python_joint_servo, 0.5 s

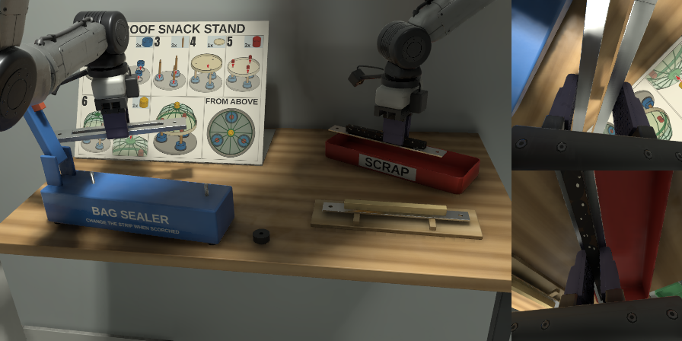R joints -19 57 -62 118 6 -59 51, 65 -285 79, 0 0 -100, 36 -93 0, 11. L joints 2 26 -40 108 21 -92 111, 322 170 127, 0 0 -100, 93 -37 0, 41. Torso joints 646. Base. Camera -597 407 488, 77 -44 -45, -52 -85 -5
right.servo_j([-0.324, 1.000, -1.087, 2.059, 0.106, -1.030, 0.895])
right.gripper.move(0.011)
left.servo_j([0.032, 0.462, -0.691, 1.880, 0.371, -1.597, 1.941])
left.gripper.move(0.041)
torso.move(0.646)
base.move(0.000, 0.000, 0.000)

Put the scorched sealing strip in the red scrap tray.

right.servo_j([-0.356, 1.058, -1.066, 2.026, 0.105, -0.940, 0.926])
right.gripper.move(0.006)
left.servo_j([0.032, 0.462, -0.691, 1.882, 0.371, -1.599, 1.941])
left.gripper.move(0.033)
